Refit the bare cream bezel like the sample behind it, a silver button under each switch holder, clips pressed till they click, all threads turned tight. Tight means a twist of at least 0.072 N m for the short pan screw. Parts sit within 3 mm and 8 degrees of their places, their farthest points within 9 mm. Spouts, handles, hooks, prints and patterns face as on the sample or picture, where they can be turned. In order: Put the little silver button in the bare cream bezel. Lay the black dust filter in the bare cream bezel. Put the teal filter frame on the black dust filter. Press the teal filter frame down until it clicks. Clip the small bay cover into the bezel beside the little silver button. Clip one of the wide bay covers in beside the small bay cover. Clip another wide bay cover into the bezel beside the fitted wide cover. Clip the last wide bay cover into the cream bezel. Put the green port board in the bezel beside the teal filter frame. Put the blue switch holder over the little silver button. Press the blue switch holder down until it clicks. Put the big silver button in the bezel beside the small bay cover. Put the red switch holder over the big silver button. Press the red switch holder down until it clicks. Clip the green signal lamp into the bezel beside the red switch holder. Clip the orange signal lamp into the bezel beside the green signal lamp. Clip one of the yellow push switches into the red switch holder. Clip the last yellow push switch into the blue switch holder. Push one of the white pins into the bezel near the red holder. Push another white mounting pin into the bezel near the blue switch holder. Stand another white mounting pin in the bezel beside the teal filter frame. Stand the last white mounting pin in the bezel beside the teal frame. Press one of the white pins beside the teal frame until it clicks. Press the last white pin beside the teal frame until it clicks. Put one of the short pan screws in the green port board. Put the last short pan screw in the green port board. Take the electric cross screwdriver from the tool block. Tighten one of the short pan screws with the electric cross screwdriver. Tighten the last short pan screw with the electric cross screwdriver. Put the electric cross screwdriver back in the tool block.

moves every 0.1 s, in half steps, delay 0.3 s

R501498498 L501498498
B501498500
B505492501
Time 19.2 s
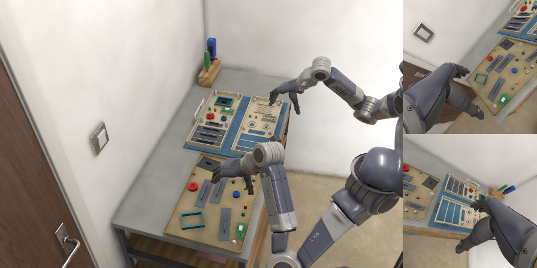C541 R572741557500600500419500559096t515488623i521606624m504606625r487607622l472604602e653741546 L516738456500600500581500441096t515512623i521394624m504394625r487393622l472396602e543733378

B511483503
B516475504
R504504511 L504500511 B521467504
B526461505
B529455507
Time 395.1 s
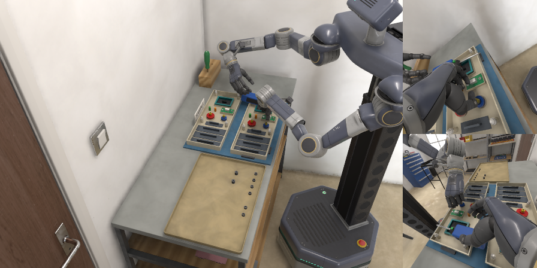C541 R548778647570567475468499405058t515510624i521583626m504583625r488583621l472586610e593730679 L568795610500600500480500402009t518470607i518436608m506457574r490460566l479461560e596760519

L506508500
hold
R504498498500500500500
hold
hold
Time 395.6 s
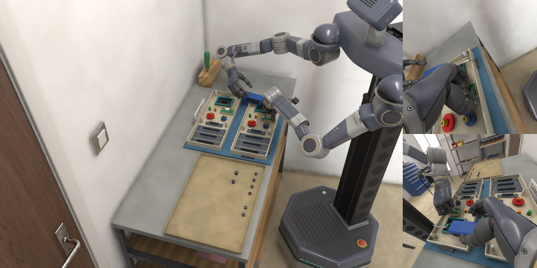C541 R546783650572562469461499408058t515510624i521583626m504583625r488583621l472586610e589734675 L574801615500600500484500401009t518470607i518436608m506457574r490460566l479461560e599763520

R501498498
R503500497 L501500498t500499500
R508510496 L501510498t500497499i500503499m500500499r500500499l500500499
R514522493 L503518497t500498500i500502500m499500500r499500500l501500500
R516528493502498501500 Lt500498499i500502499m500500499r500500499l500500499
R516528493e506508500 Lt500501500i500500501m500500501r500500501l500500501
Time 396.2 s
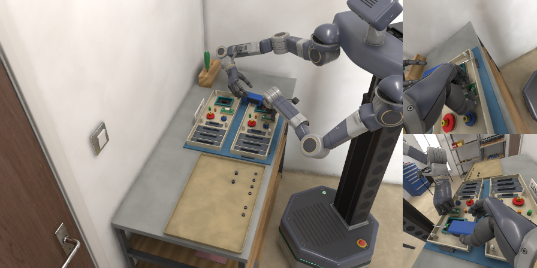C541 R546783650573561469461499408058t515510624i521583626m504583625r488583621l472586610e589734675 L574801615500600500484500401009t518470607i518436608m506457574r490460566l479461560e599763520

R515524492e506506500 L503500500t499500500
R512520492
R510512495
Lr500500499l500500499
Lt501500500
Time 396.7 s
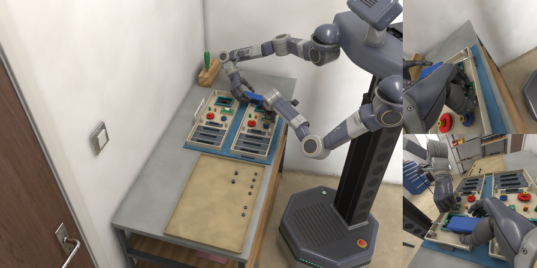C541 R549791648573562470462500408058t515510624i521583626m504583625r488583621l472586610e591737675 L574804615500600500484500401006t518468606i518438608m506457574r490460566l479461560e599764520

Li500500499
hold
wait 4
Rt500510500i500493500m500491500r500492500l500493500 L503498497
Rt500514500i500489500m500488500r500488500l500489500
Rt500513500i500489500m500488500r500488500l500490499
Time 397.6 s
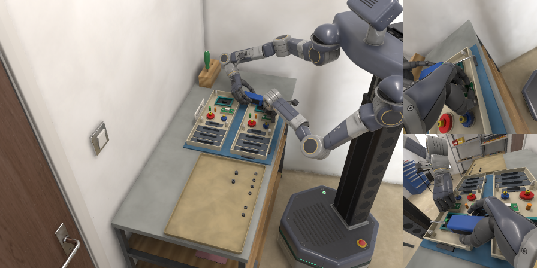C541 R550792648573562470462500408058t515510624i521583626m504583625r488583621l472586610e592738675 L574804615500600500484500401006t518468606i518438607m506457575r490460566l478461559e599764520

Rt500503500i500487500m500488500r500488500l500490499
Rt500509498i500494499m500497499r500499500l500494500
Rt503532490i500486496m500493497r500497499
R503498500t506552476i499478491m501490495r500494498 Lt500496500i500504500
Rt506555471i499473489m501486494l501496500 Lt499495500
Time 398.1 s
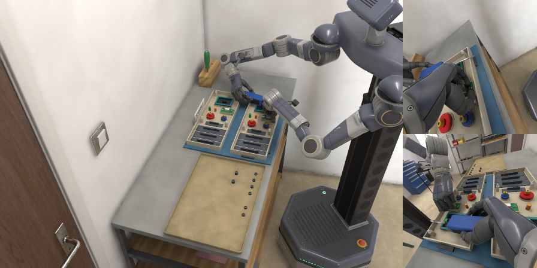C541 R550792648572562470462500408038t515517625i521571626m504570626r488570622l472571609e591738675 L574804614500600500484500401006t518468606i518438607m506457575r490460566l478461559e599764520

Rt505554472i499468488m501482494 Li500504500
Rm501481493l501496499 Lt500498500i501504500
Ri501466487r501493498l501496499 Li500504500
Rt502552472r501493498 Lt500499500i500500501
Lt500498500i500499500
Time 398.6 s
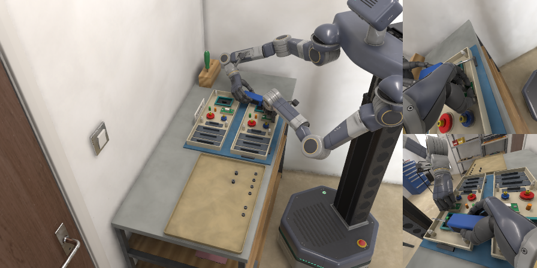C541 R550792648573562470462500408035t518523624i517573625m504572625r487570621l472568609e592738675 L574804614500600500484500401000t517464606i518442608m506457575r490460566l478461559e599764520

Rt502554471i493470489m499483494r500493499 Lt500497500
Lt500496500
Lt500499499i500503499m500500499
Ri501470488m501484494r501493498l504497500 Lt501497497i501506497m500500497r500500498l501499498
Lt502494495i502509495r500500497
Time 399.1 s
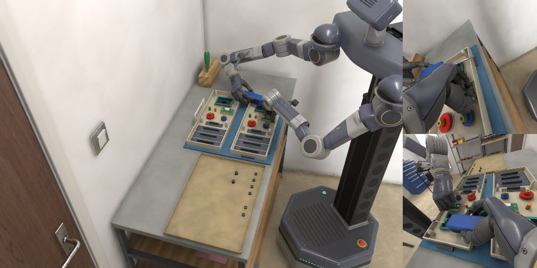C541 R550792648573562470462500408035t516520624i521570625m504570625r487570621l471567609e591738675 L574804614500600500484500401000t517461607i519442608m506457575r490460566l478461559e599764520

Li502509495m500500497r500500497l501499497
Lt501492495m500500497r500500497
Lt501491495i501510495m500500497r500500497l500500498
Rt502554471i503469488 Lm500500497r500500497l500500498
Lm500500497r500500497l500500498
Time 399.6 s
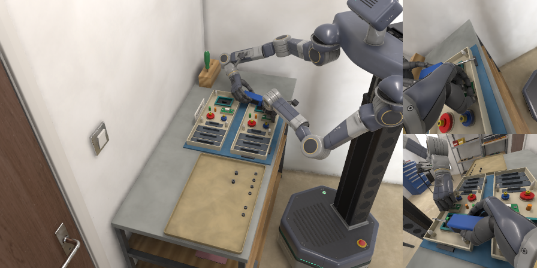C541 R550792648573562470462499408035t517521624i517571625m503570625r487569621l471567609e591738675 L574804615500600500484500401000t518462606i519443608m506456571r490460563l479460557e599764520

hold
Ri493473489r500493498l502497499 Lm500500497r500499497l500499498
hold
Lm500500497l500499498
Rt506556471i498472490l504497499
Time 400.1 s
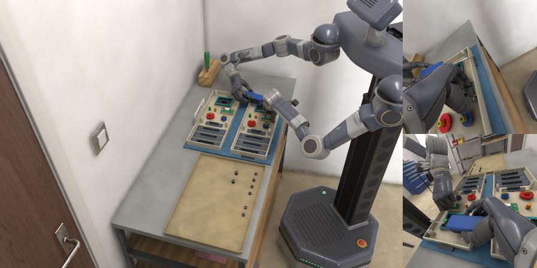C541 R550792648573562470462500408035t515519624i528568625m505570625r488571621l473569609e591738675 L574804615500600500484500401000t517462606i518443608m506456567r490460559l479460554e599764520

Lm500499498r499499499l500499499
hold
Rl503498500
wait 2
Lt501495497i501504497m500500501r500500501l500500501
Lt500503500i500496500m500500502r500501502
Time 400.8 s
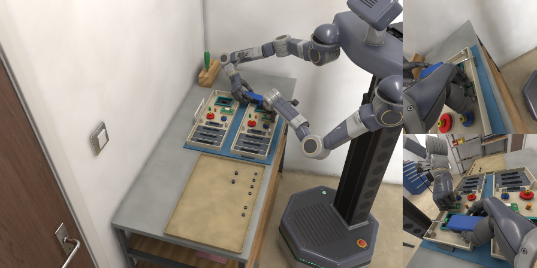C541 R550792648573562470462500408035t514520624i524570625m504570625r487571621l472569609e591738675 L574804615500600500484500401000t517462606i518443608m506455563r490458556l478458551e599764520

Lt500504500i500495500m500500503r500501503l500501502
Lm500500503l501501502
Lt501502500r500500502
Rt506556471i496471489m500485495r501493498l504498499 Lt501501500i499499500m500500502r500500502l501500501
Lt501500500i500501500l500500501
Lt500496499i500505499m500500502l500500501
Lt501489497i502511497r500500501l500500501
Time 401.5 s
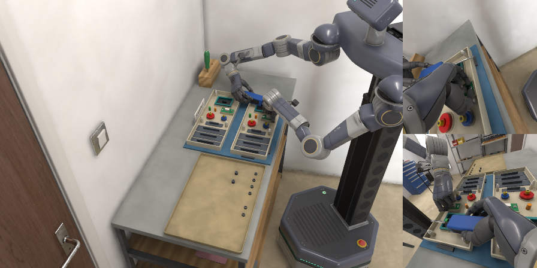C541 R550792648573562470462500408035t514520624i524570625m504570625r487571621l472569609e591738675 L574804614500600500484500401004t517465606i518438608m506455566r490459559l478459554e599764520

Rm501484494l502499500 Lt501486495i502513495
Lt499489496i502512495
Lt499489495r500500501
Rt507555471l500499500 Lt499488494
Lm500500501l501500501
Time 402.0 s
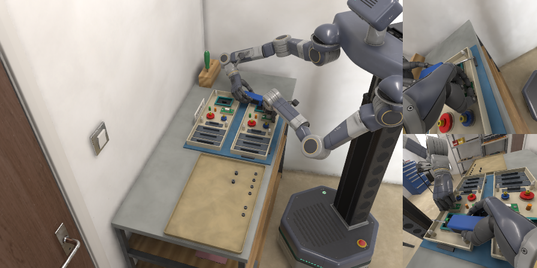C541 R550792648573562470462500408035t515520624i520571625m503571625r488570621l474570609e591738675 L574803614500600500484500401000t518462606i518443608m506456568r490459561l478459555e599764520

Lt500487493
Rl499498500
Lt500486493i503512494
Li503512495
Rm502484494l500497500
Lt495499499i501500500
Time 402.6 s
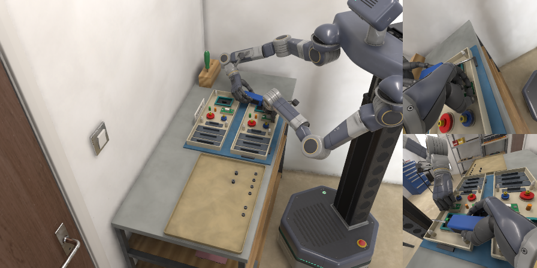C541 R550792648573562470462499408035t515521624i520571625m503571625r488570621l474570609e591738675 L574803614500600500484500401000t516461608i518443609m506456569r490459562l479459556e599764520

Rl499497500 Lt492503500i504494502
Lt493504500i504493502
Rt505555471l499496499 Lt498505500i503492502
Lt505505500i499490502
L505498504t509505500i495490502
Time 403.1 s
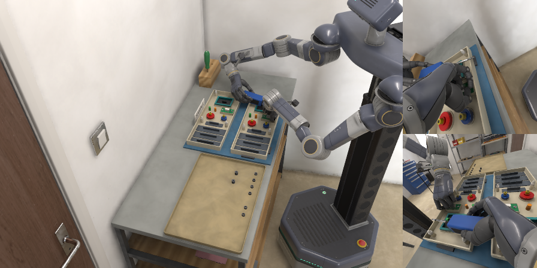C541 R550792648573562470462500408035t516520624i520571625m504570625r488570621l473568609e591738675 L574804614500600500484500401000t510458606i524450606m506456569r490459562l479459556e599764520

Lt510503500i493493501
Lt506499499i495501499
Lt503492498i499508498
Lt502487495i502513496
Lt499489496i502513495
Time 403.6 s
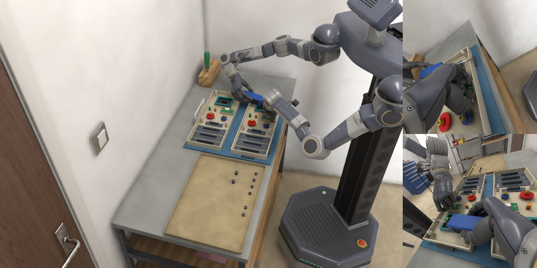C541 R550792648573562470462499408035t516520624i520571625m504570625r488569621l472567609e591738675 L574804615500600500484500401003t515465606i520439608m506456569r490459562l479459556e599764520

hold
hold
Lt499496498i502510494
Lt499495498
Rt503555471l500497500 Li502511494
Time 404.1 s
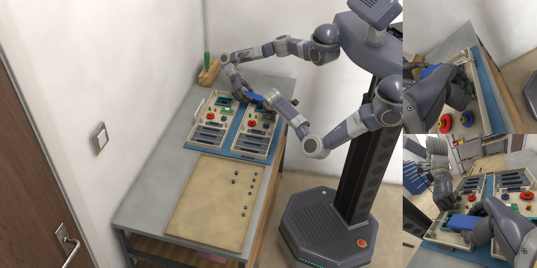C541 R550792648573562470462499408035t516521624i520571625m504570625r488569621l472567609e591738675 L574803615500600500484500401000t518455603i518444608m506456569r490459562l479459556e599764520

hold
Lt499495497
Lt499494497
R502498501502500501500 Lt496505503i505500500
Lt494508503i506498500
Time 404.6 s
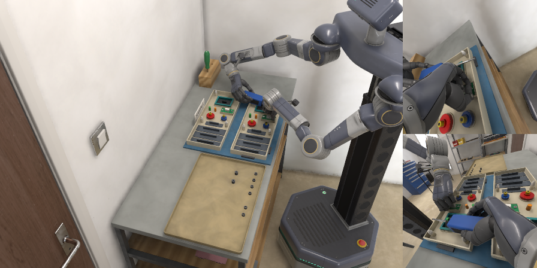C541 R550792648573562470462499408035t516520624i520571625m504570625r488570621l472568609e591738675 L574803615500600500484500401000t517455604i518444609m506456569r490459562l479459556e599764520

Lt494509502i506497500
Lt497507501i502496500
Lt501505501i498496500
Lt506503500i495497500
Lt507502500i494498500
Lt505500500i496501500
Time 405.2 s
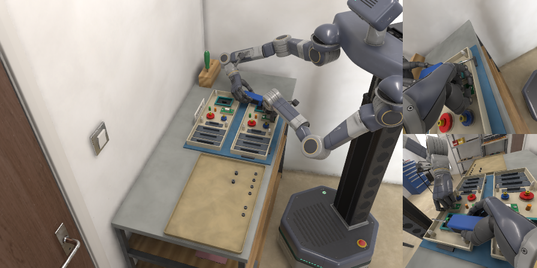C541 R550792648572562470462499408035t516520624i520571625m504570625r488570621l472568609e591738675 L574804614500600500484500401000t510463606i525441609m506456569r490459562l479459556e599764520

Lt503495498i499506498
Lt502489496i501511496
Lt502487495i502513495
Lt499490496
Li502512494
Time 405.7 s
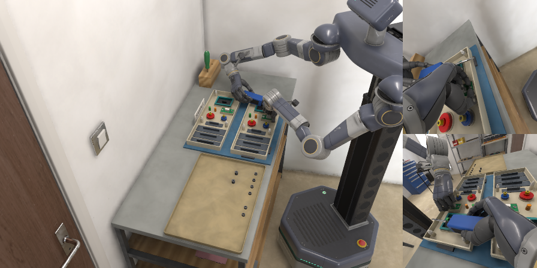C541 R550792648572562470462499408035t516520624i520571625m504570625r488570621l472568609e591738675 L574804614500600500484500401001t518464606i519441608m506456569r490459562l479459556e599764520

Lt499489495
Li502512493
Lt500489494
hold
Lt500488493i500512493
hold
